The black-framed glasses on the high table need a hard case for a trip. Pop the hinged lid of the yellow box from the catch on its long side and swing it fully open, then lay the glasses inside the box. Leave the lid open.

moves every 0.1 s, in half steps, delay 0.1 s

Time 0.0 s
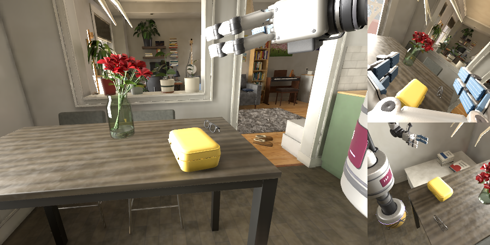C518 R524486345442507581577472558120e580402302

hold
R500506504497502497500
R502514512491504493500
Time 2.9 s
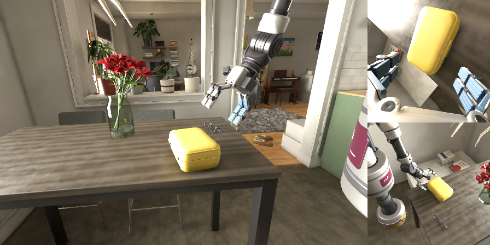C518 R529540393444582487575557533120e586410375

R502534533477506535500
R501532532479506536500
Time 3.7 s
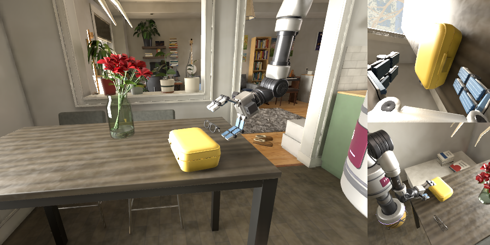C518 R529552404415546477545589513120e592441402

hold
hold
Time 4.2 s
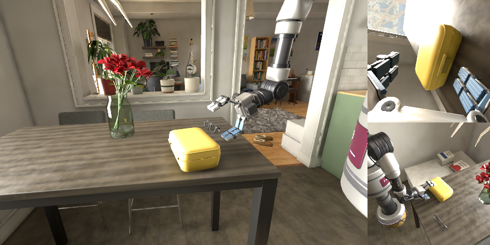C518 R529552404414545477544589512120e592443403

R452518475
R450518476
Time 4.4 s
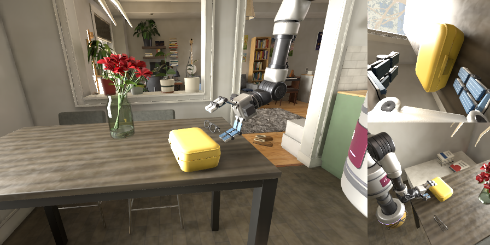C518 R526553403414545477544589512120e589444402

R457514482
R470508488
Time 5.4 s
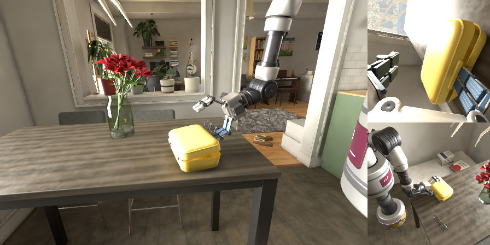C518 R516548398414546477544589512120e582438395

R474440493503500486500
R466440489505500485500
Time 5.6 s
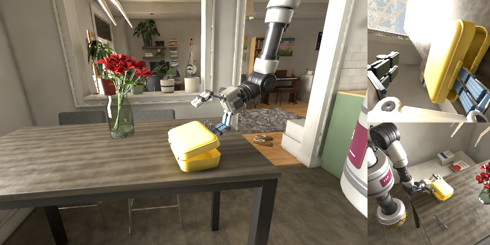C518 R514544398416549477547587513120e582435393

R457440488504500483500
R450442487504500483500
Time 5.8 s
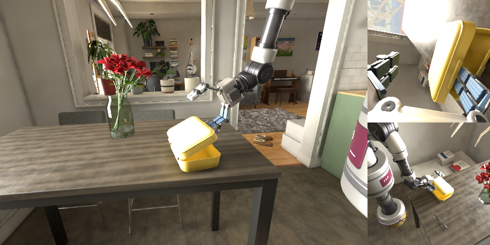C518 R511538397418553478551585514120e582427388

R440446484504500483500
R435452482506498483500
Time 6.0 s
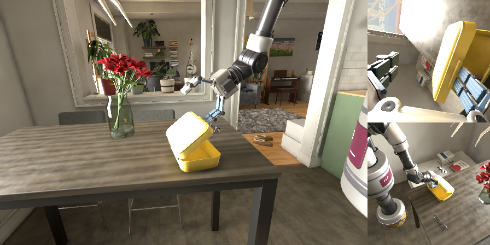C518 R506533396422558479557581515120e581421382

R431462481506500483500
R426466481504500483500
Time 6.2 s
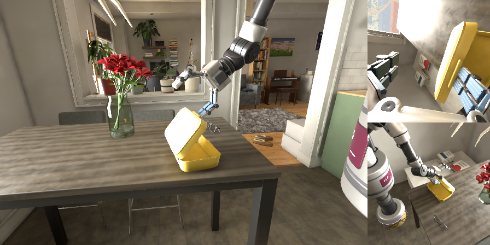C518 R500528394426564480561577517120e579417377

R428478480504500483500
R431484481503500486500
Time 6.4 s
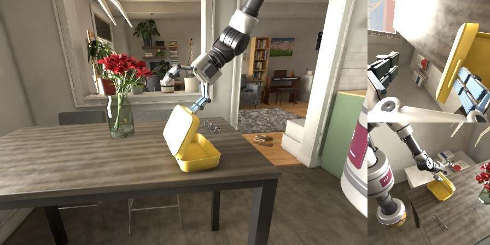C518 R493524392430568481566573518120e576416372

R440492484503500490500
R455496487502500495500
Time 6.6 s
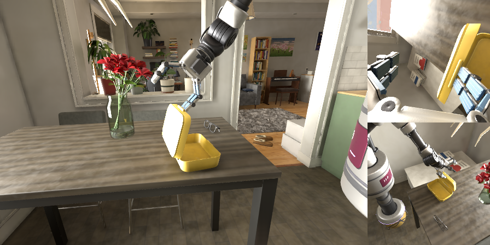C518 R486523390434572482570569519120e573416369

R474500493
hold
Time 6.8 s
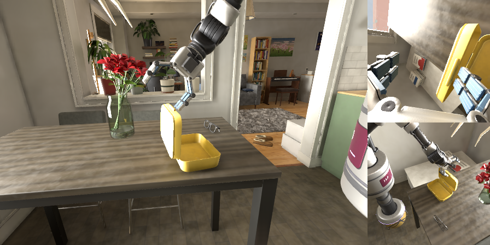C518 R481522389435574482572567520120e571417367

hold
hold
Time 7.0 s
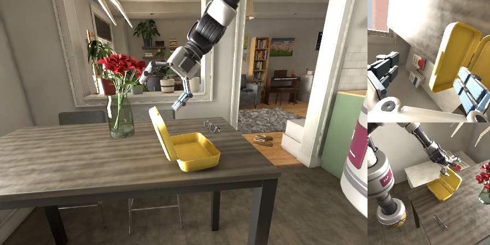C518 R479522388436574482572567520120e570418367

hold
R513506518507502495460
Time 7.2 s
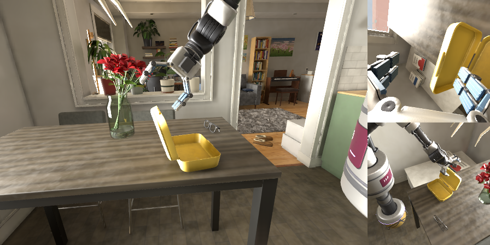C518 R479522388435574482571567520120e570418367

R530512540514504492460
R550520564521506488460
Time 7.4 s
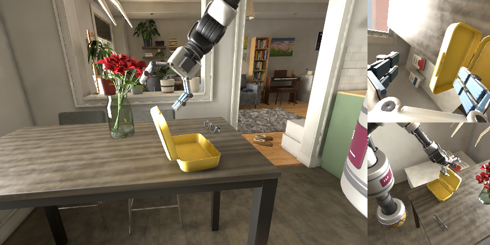C518 R481523390437576485573565521119e571417367

R563528577527506486460
R569532587530508482460
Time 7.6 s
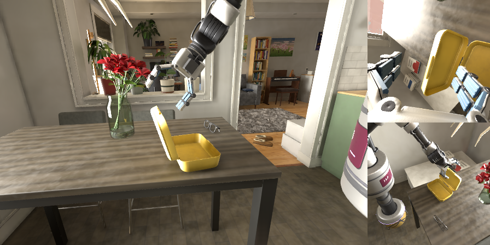C518 R485525395439578490575562524110e572417368

R573532590532508482466
R573530592534508483500
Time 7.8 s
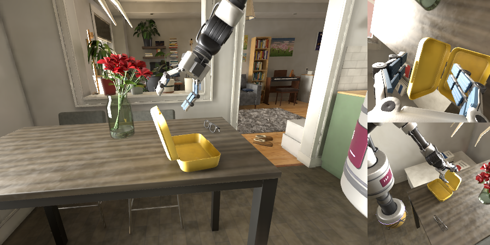C518 R492528404443582499579555528092e574416369

R575532591534508483500
R575532591533510481500
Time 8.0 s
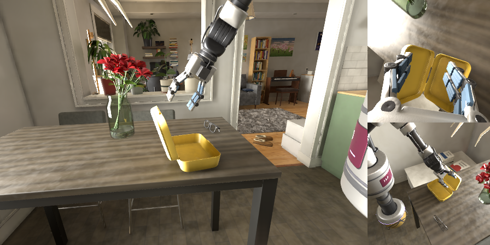C518 R499531413448585510583547531073e576416371

R575532589532510482500
R573532590532510482500
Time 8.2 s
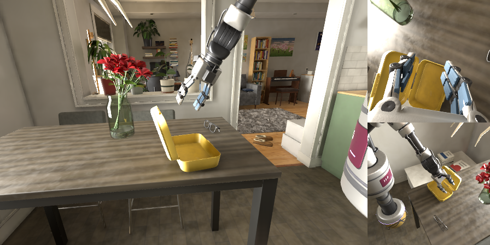C518 R506534422454586521586538534068e577416373

R575532591533508481500
R575532589533508481500
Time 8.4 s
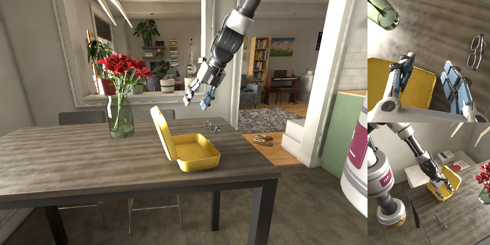C518 R515537433461585534590527535068e578419377

R576532589533508481500
R574530587532508483500
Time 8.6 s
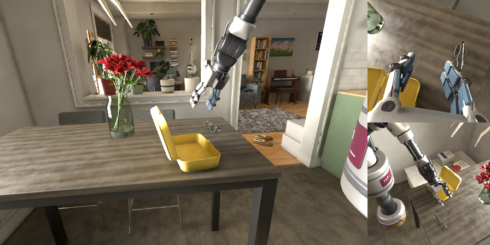C518 R521539440466584542592520535068e578420378

R568528583530508484500
R555522567525508486500
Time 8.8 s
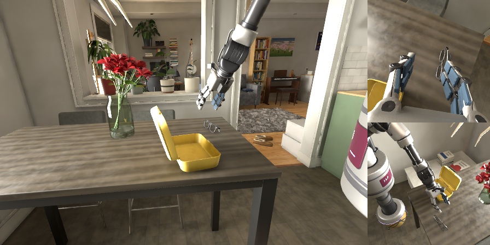C518 R530543451473580554594509534068e578425383

R539516545517506489500
R519508523
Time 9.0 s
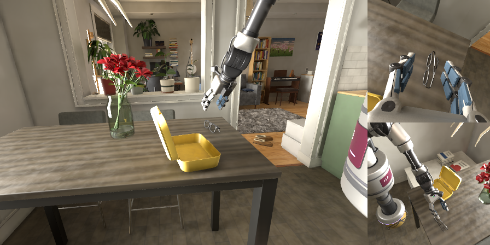C518 R534545456477577560594503533068e578426385

R507504508504502499500
hold
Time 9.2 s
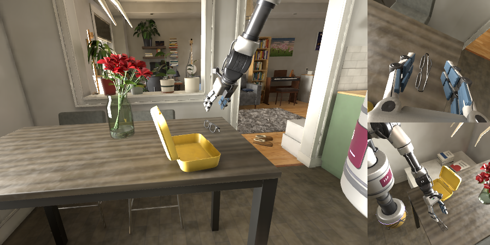C518 R536546459479575563595500532068e578428386

hold
hold
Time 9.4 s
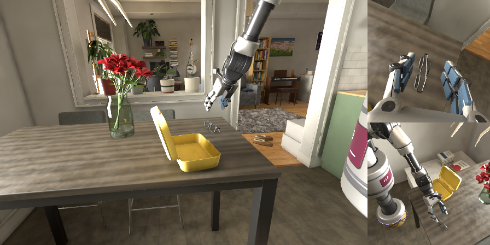C518 R537546459480575563595500531068e578428386

hold
R497518503
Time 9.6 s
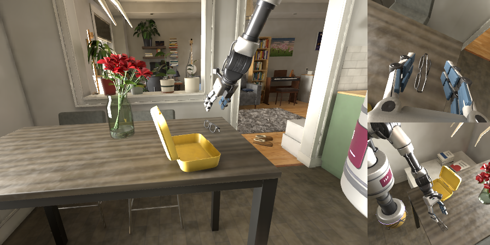C518 R537546459480575563595500531068e578428386

R495538508
R494562513500498500500
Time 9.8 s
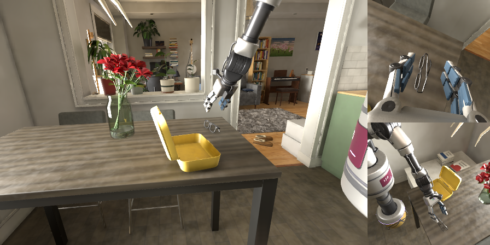C518 R536548460480575563595500531068e578429386

R491572516
R494568513501498502500
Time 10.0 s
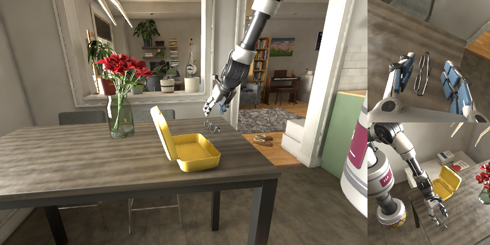C518 R536555461479575563595499532068e577434388

R493556511501498502492
R497542510
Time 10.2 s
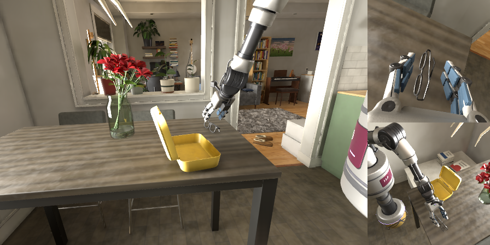C518 R535561462479575563595500532068e575441391

R498534507
R500518504
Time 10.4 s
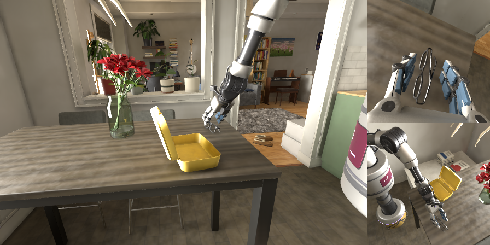C518 R535566463478575563594500533060e574445392

R500508500
hold
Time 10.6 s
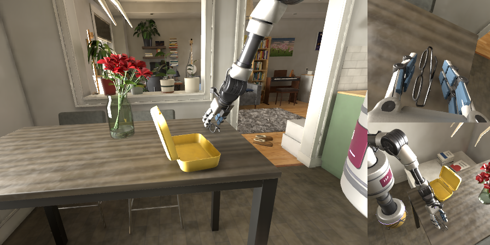C518 R534567464478575563594500533060e574447393

R500500500500500500472
hold
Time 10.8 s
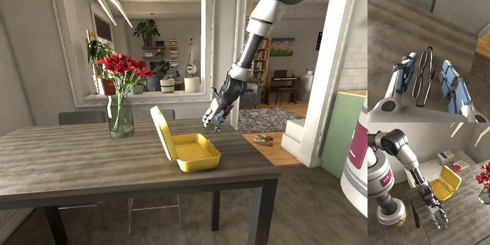C518 R535567463478575563594500533059e574447393

hold
hold
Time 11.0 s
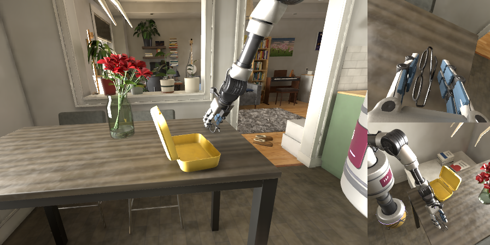C518 R534567464478575563594500533048e574447393

hold
hold
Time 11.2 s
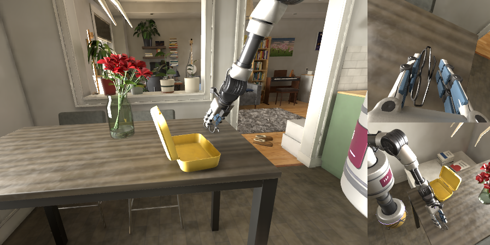C518 R534567464478575563594500533043e574447393

hold
hold
R500478500
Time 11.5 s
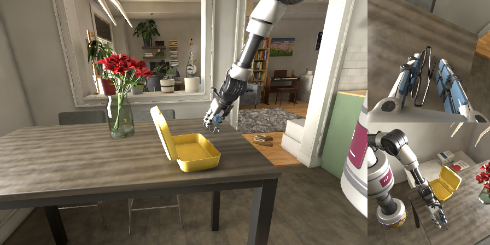C518 R534567464478575563594500533043e574447393

R499454498
R495424491
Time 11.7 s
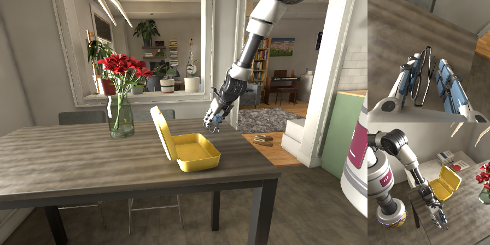C518 R534565464478574563594500533043e575444392

R491416476
R476432447500502500500
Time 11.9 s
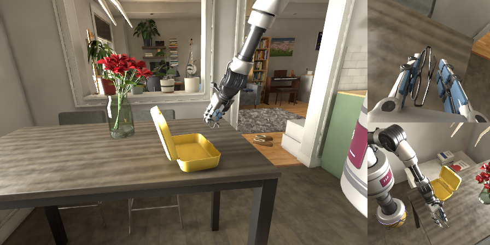C518 R534559463478575563594500533043e575440391

R465462419499504498500
R456486401
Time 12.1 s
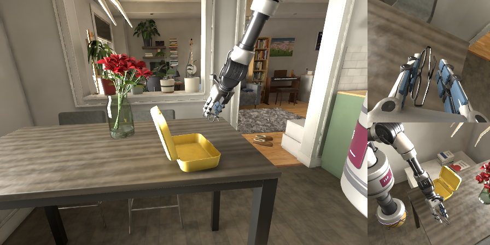C518 R532551459478575563595501533043e575433387

R455496397500504500500
R457500397500504500500
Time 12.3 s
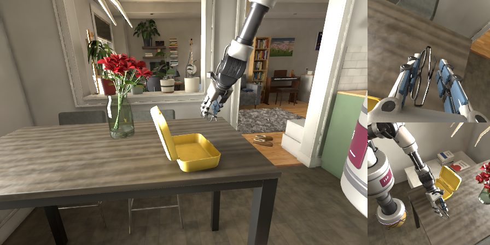C518 R528549449479575563595500531043e571430381

R457498397500504500500
R454498396
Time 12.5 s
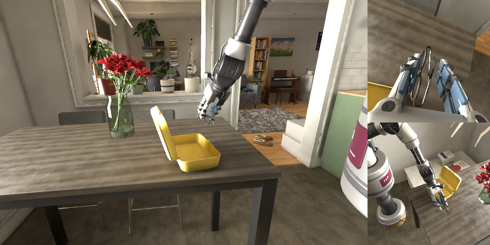C518 R523549436480574564596500529043e565428371

R454500396500502500500
R457500397500504500500
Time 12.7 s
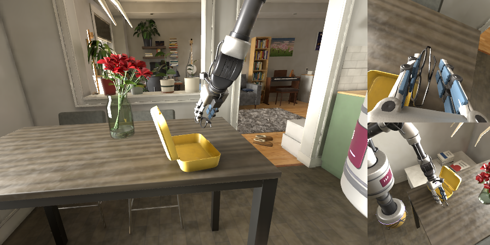C518 R519549428481574564596500529043e563428368

R457498399
R456498401498502501500
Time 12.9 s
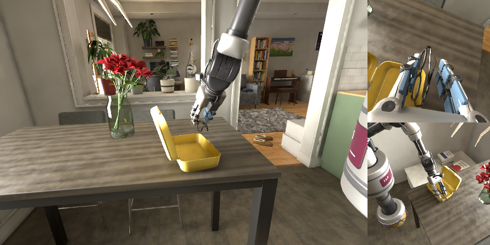C518 R515549418481574564596500528043e560428361

R459498409498502501500
R468500427
